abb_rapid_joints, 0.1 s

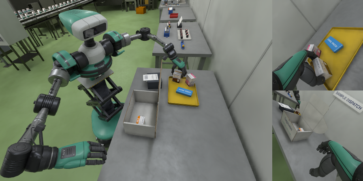R joints 89 44 -26 41 88 -99 -66, 633 -407 189, 9 19 -98, 48 85 21, 68, tips 15 5 125, 21 88 125, 4 88 125, -12 89 122, -27 89 109. L joints 101 80 -91 105 67 -58 40, 568 391 67, 0 0 -100, -99 -13 0, 58, tips 15 -10 124, 24 -83 126, 7 -83 125, -10 -40 60, -21 -39 55. Torso joints 167. Base. Camera 906 -404 684, -53 51 -68, 74 67 -8
T_ROB_R: MoveAbsJ [89.1,44.2,-26.5,41.0,88.4,-98.8,-66.1], vmax, fine, tool0;
T_ROB_R: g_MoveTo 67.8;
T_ROB_R: Set_thumb [15.1,5.4,124.8];
T_ROB_R: Set_index [21.0,88.3,124.9];
T_ROB_R: Set_middle [4.1,88.1,125.3];
T_ROB_R: Set_ring [-12.4,89.3,121.7];
T_ROB_R: Set_little [-27.0,89.5,109.1];
T_ROB_L: MoveAbsJ [101.3,80.2,-90.5,105.1,66.6,-57.6,39.6], vmax, fine, tool0;
T_ROB_L: g_MoveTo 57.9;
T_ROB_L: Set_thumb [15.3,-9.9,124.4];
T_ROB_L: Set_index [23.9,-83.1,125.7];
T_ROB_L: Set_middle [6.6,-82.5,125.3];
T_ROB_L: Set_ring [-9.7,-39.8,60.4];
T_ROB_L: Set_little [-20.6,-39.1,54.7];
Set_torso [167.3];
Set_base [0.0,0.0,0.0];

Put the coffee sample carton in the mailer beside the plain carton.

T_ROB_R: g_MoveTo 67.6;
T_ROB_R: Set_thumb [15.2,5.2,124.8];
T_ROB_R: Set_index [21.0,88.3,124.8];
T_ROB_R: Set_middle [4.1,88.0,125.3];
T_ROB_R: Set_ring [-12.4,89.1,121.7];
T_ROB_R: Set_little [-26.9,89.9,109.4];
T_ROB_L: MoveAbsJ [101.4,80.4,-90.3,105.2,66.8,-57.9,39.4], vmax, fine, tool0;
T_ROB_L: g_MoveTo 43.0;
T_ROB_L: Set_thumb [15.2,-21.0,124.3];
T_ROB_L: Set_index [23.6,-79.4,125.6];
T_ROB_L: Set_middle [6.4,-74.9,124.2];
T_ROB_L: Set_ring [-9.7,-40.8,57.5];
T_ROB_L: Set_little [-20.6,-39.1,52.7];
Set_base [0.1,0.0,0.0];
